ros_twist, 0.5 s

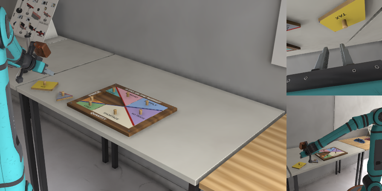R 408 565 85, 73 34 -60, -43 90 -1, 31. Base. Camera -124 -1105 776, 48 76 -43, 85 -53 1

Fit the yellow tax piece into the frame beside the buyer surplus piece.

twist: {linear: {x: -0.040, y: 0.037, z: -0.030}, angular: {x: 0.00, y: 0.00, z: 0.28}}
gripper: {position: 0.031}
cmd_vel: {linear: {x: 0.000, y: 0.000}, angular: {z: 0.000}}
